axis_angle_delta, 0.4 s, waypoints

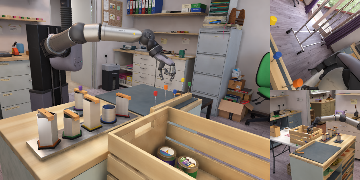R 705 -188 158, 3 1 -100, 100 -7 2, 16, tips 12 20 104, 13 59 105, 5 37 62, -9 34 56. Base. Camera 810 -1016 340, -28 92 -28, 95 30 5

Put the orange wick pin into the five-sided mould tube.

position: 0.1 0.2 -3.3; rotation: -0.36 -0.54 0.76 0.2; gripper: 1.6; thumb: 0.0 0.0 0.0; index: 0.0 0.0 0.0; middle: 0.0 0.0 0.0; ring: 0.0 0.0 0.0
base: 0.0 0.0 0.0
